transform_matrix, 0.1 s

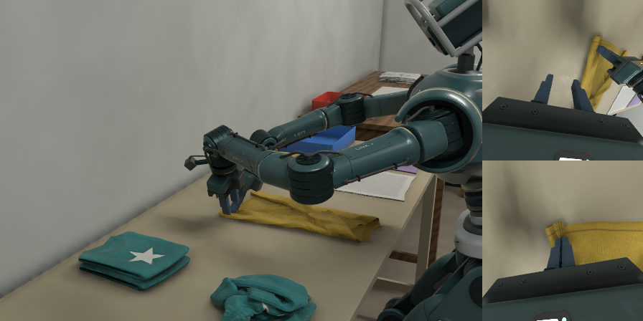R 601 71 25, 33 19 -93, 7 -98 -17, 2. L 529 241 111, 8 -42 -90, -3 -91 42, 37. Base. Camera -110 1513 676, 41 -86 -30, -90 -43 0
right matrix: 0.941 0.066 0.331 0.601 0.003 -0.983 0.186 0.071 0.337 -0.174 -0.925 0.025; gripper: 0.002
left matrix: 0.996 -0.032 0.077 0.529 0.003 -0.907 -0.422 0.241 0.084 0.420 -0.903 0.111; gripper: 0.037
base: 0.000 0.000 0.000

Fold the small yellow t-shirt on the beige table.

right matrix: 0.939 0.076 0.335 0.601 0.005 -0.979 0.206 0.067 0.343 -0.191 -0.920 0.031
